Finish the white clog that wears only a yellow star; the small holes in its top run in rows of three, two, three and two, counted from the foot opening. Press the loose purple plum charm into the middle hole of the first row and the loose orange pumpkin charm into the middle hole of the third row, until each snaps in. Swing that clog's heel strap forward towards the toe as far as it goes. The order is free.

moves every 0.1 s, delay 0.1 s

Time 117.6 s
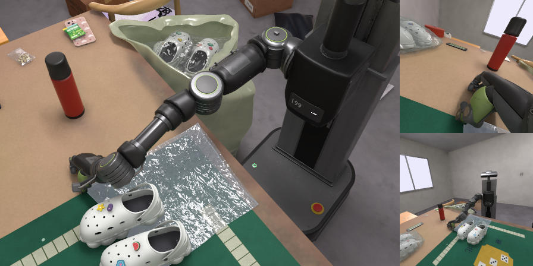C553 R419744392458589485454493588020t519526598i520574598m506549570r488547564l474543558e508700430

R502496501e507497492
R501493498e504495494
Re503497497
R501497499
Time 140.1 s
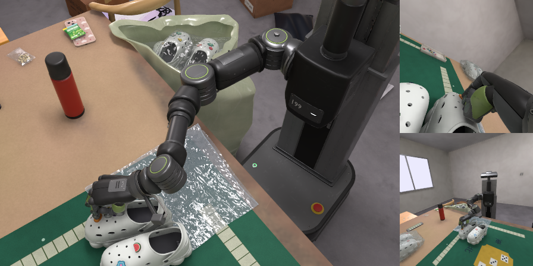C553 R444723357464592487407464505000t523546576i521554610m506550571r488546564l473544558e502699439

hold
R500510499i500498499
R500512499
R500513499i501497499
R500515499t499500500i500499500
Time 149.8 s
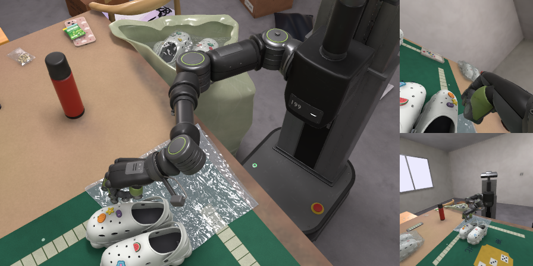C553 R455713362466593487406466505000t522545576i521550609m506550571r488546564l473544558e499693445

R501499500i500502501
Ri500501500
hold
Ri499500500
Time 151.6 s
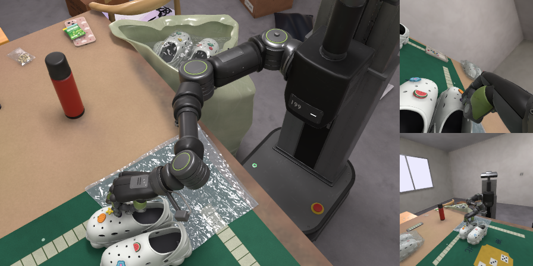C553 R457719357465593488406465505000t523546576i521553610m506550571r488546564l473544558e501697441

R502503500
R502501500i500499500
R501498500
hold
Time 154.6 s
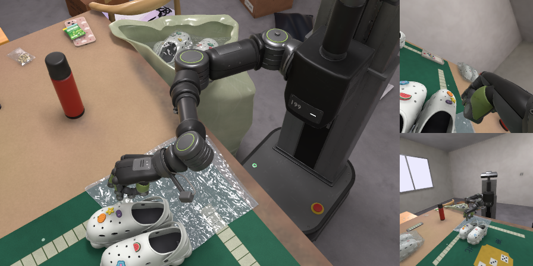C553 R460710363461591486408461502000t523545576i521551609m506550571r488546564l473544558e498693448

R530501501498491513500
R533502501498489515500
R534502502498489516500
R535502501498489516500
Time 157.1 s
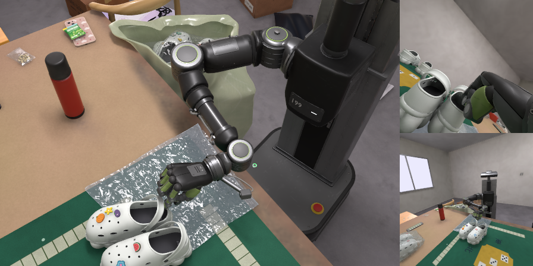C553 R481718362439570462434429475000t523545576i521552610m506550571r488546564l473544558e494697458

R483485498503500491500
R482488497503500492500
R481490497503500492500
R479493497503500491500
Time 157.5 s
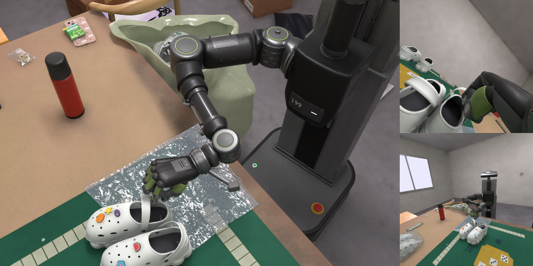C553 R474714361447577465427438472000t523546576i521553610m506550571r488546564l473544558e494693461

R479497497503500491500
R479500497504500491500
R480502496504500490500e500502500
R481504497503500490500
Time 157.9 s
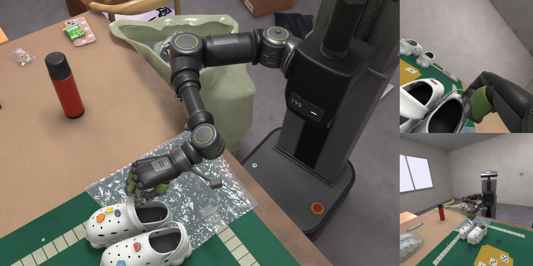C553 R465714360458586470419450469000t523546576i521553610m506550571r488546564l473544558e494692461

R483506497503500491500
R487506498503500493500
R491505498502500495500
R494505499501500496500
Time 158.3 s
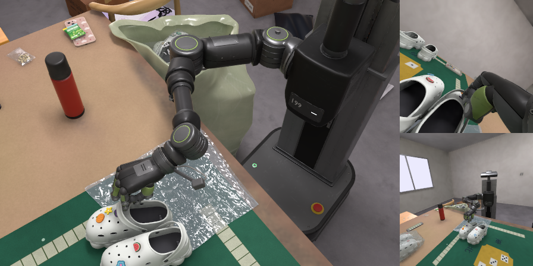C553 R460717359468591473414460468000t523546576i521553610m506550571r488546564l473544558e494693459

R495504499
R498502500501500499500
hold
hold
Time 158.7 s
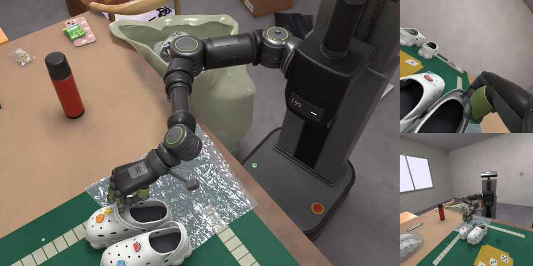C553 R458719359470592474413463467000t523546576i521553610m506550571r488546564l473544558e494693459

hold
R502494500499500502500
R503488500498500503500
R505479501498500505500
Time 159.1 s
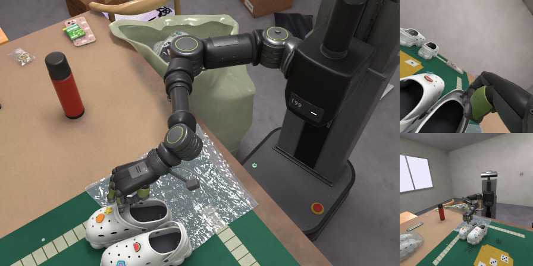C553 R459716359468591473414460468000t523546576i521553610m506550571r488546564l473544558e494692459

R507471501498500507500
R513462502497500508500
R520458502497500508500
R523463503498500506500
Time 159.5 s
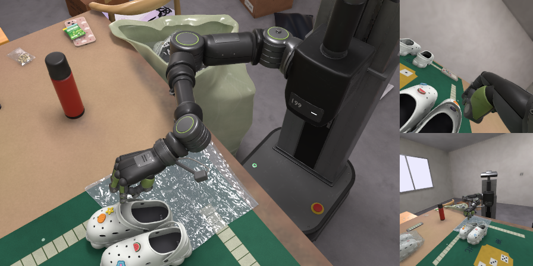C553 R463703360459586470418451469000t523546576i521553610m506550571r488546564l473544558e494688460

R523472503499500504500e501494498
R518481502499500502500
R513488501499500502500
R507494501
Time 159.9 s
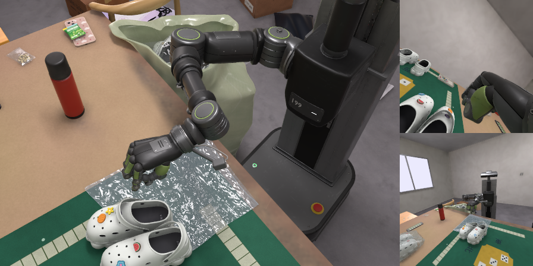C553 R470694360456584468421447470000t523546576i521553610m506550571r488546564l473544558e495686460

R503497501
hold
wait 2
Rt500501502i500502501m500500501
Rt499499513i499514503m500500510r500499504l500500501
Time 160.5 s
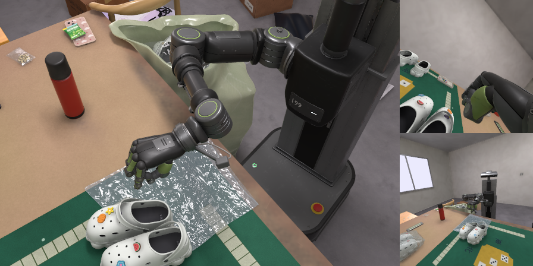C553 R470694361455584468421447470000t523546576i521553610m506550571r488546564l473544558e495686460

Rt496483531i500529503m499507528r500500524l500498511
Rt494461535i502538500m499530540r499518543l498509530
Rt495455525i503533498m500546534r499544543l497536536
Ri505522496m501541517r500551525l497554522
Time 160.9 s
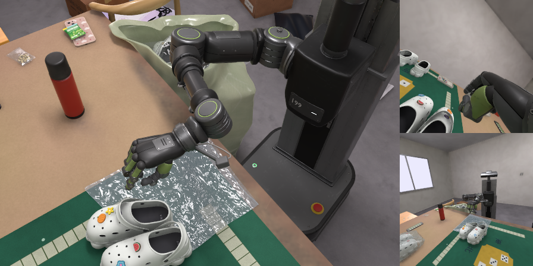C553 R470694361455584468421447470033t518525610i521585613m505564606r487551598l473544579e495686460

Rm501525503r502539505
Rt500493499m501514499r502519497l501522496
Rr501509497l501508496
hold
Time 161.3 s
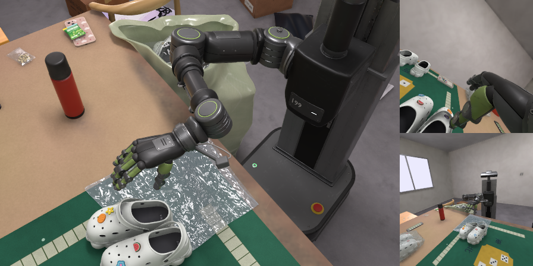C553 R470694361455584468421447470083t516499614i525600609m506601615r488599611l471595592e495686460

Rr500503499
hold
Rt500499500
hold
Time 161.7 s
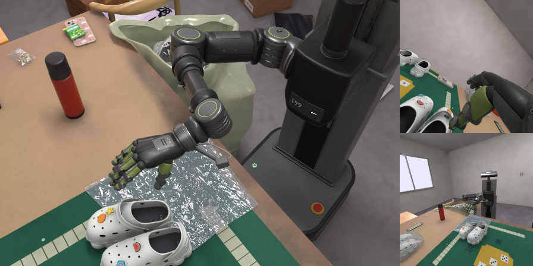C553 R470694361455584468421447470083t516498613i525600609m506602615r488602610l471597591e495686460

hold
hold
hold
hold
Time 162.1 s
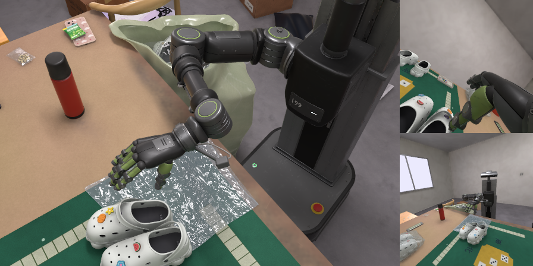C553 R470694361455584468421447470083t516498614i525600609m506602615r488602610l471597591e495686460

hold
hold
hold
hold
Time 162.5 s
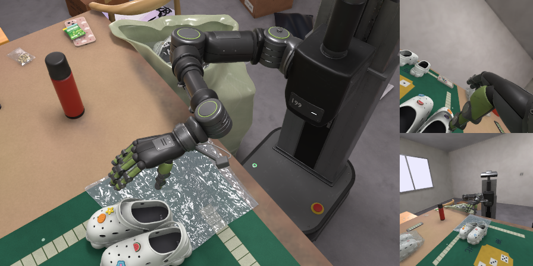C553 R470694361455584468421447470083t516498614i525600609m506602615r488602610l471597591e495686460

done
